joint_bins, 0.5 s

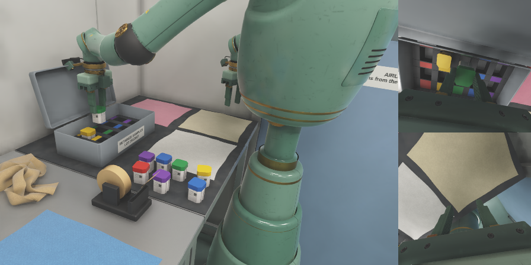R joints 1 4 -39 115 63 -146 99, 264 -69 130, 0 0 -100, 0 -100 0, 49. L joints 37 32 -31 64 76 -105 67, 489 365 114, -1 0 -100, 41 -91 0, 35. Torso joints 539. Base. Camera -351 743 455, 63 -66 -42, -69 -72 9

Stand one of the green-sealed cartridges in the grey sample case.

128 128 128 128 128 128 128 114 128 123 126 115 119 142 117 70 128 128 128 128
